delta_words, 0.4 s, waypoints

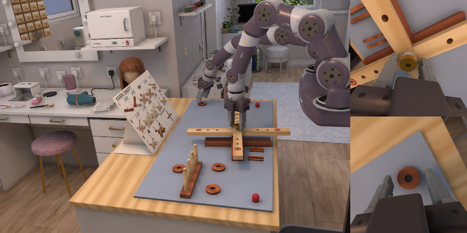R 99 653 1751, -30 93 22, 58 -1 81, 66. L 213 600 1248, 1 100 0, -69 1 73, 44. Base. Camera 703, -3 40 92, 100 8 0

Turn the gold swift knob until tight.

R right 0 tipaway 0 L right 0 ccw 51 B500500500
